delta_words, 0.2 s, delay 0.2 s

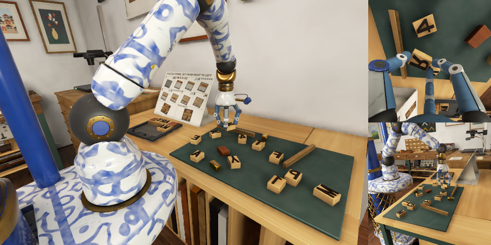R 157 296 702, 0 100 1, -94 1 -35, 35, tips 0 -50 146, 11 7 148, -12 7 148. Base. Camera 372, -3 36 93, 100 7 0

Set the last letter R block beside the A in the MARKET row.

R left 52 up 15 away 30 cw 24 tipleft 1 close 15t500505500i499496499m500497499 B500500500
